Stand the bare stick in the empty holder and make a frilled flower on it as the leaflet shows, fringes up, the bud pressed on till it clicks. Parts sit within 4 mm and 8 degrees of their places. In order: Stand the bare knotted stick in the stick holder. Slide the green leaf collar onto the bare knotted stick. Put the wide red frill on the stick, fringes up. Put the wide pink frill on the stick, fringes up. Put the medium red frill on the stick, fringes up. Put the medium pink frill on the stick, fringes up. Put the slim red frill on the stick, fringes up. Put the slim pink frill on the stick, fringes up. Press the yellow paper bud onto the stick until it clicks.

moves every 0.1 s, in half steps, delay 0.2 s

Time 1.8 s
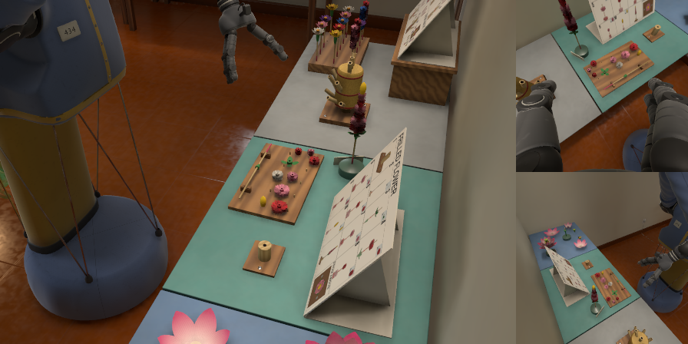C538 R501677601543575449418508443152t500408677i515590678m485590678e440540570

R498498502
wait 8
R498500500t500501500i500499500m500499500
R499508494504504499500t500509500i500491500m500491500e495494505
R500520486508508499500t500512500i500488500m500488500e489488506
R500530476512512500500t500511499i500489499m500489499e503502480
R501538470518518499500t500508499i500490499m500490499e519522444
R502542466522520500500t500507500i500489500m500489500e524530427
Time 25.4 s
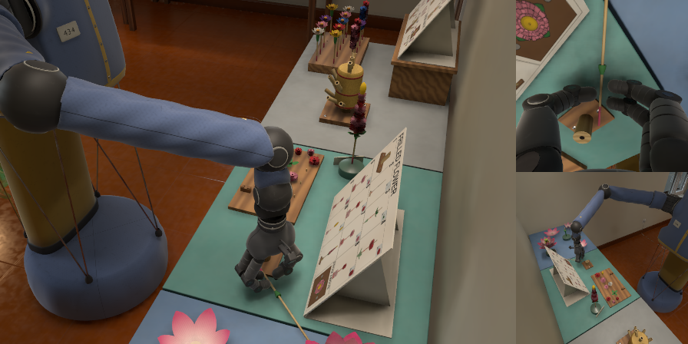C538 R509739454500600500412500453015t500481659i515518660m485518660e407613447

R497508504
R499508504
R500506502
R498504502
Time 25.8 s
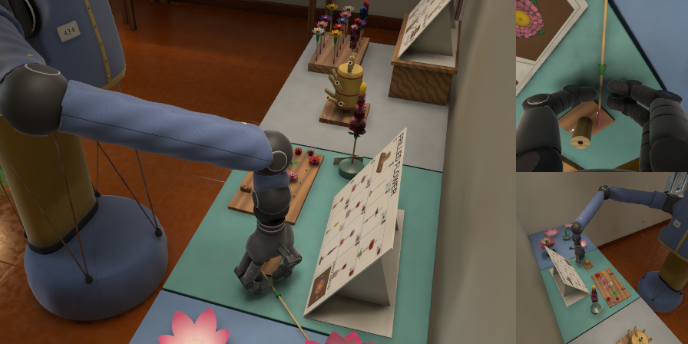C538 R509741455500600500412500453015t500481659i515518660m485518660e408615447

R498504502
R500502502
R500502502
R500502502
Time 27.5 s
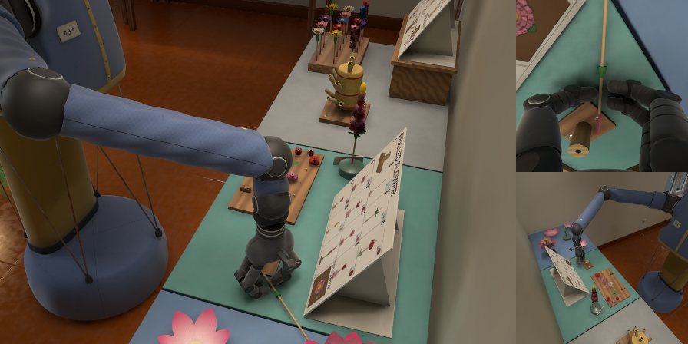C538 R509744455500600500412500453011t500483659i515516660m485516660e408616447

Rt500503500i500495500m500495500
Rt500503500i500495500m500499500
Rt500500499i500500499
Rt500502498i500499499m500498499
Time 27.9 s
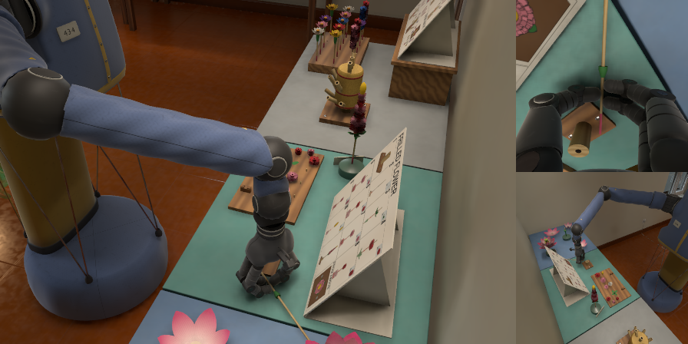C538 R509744455500600500412500453002t500487659i515511660m485512660e408616447

Rt500504496i500497497m500495497
Rt500505497
Rt500505497i500496498m500495498
hold
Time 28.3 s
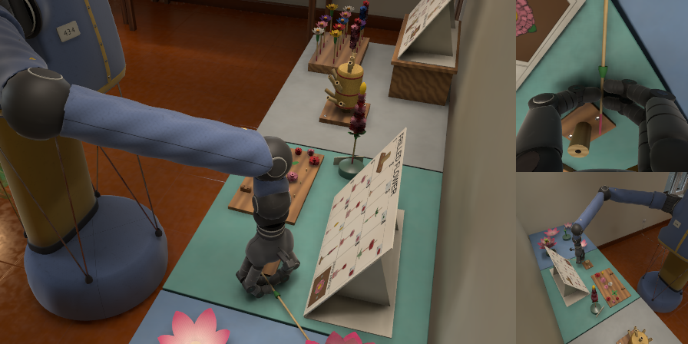C538 R509744455500600500412500453001t500488658i515511659m485511660e408616447

hold
R500482502
R500466502498498498500
R497450506489496490500
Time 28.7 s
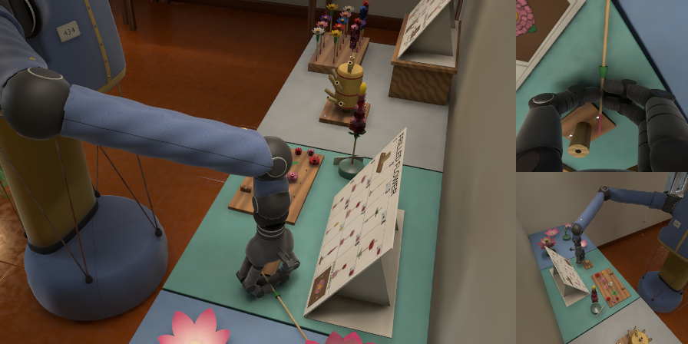C538 R509744455500600500412500453000t500488658i515511659m485511660e408616447

R493442507479492480500
R494440511470490473500
R495444519464490470500
R497448528463488467500
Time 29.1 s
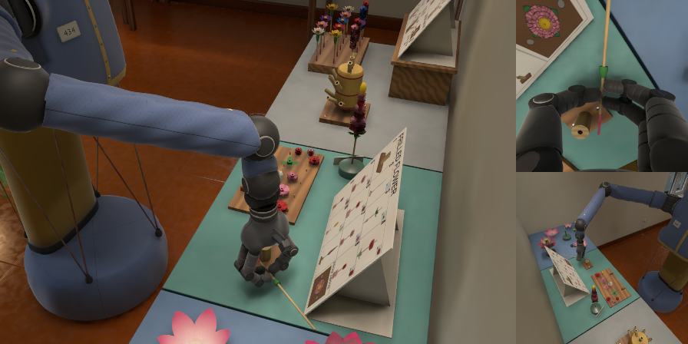C538 R508734455510599489414503449000t500488658i515511659m485511660e402611444

R499452532465488466500
R500456536465488464500e477484492
R501456541463490464500
R501460543463490466500
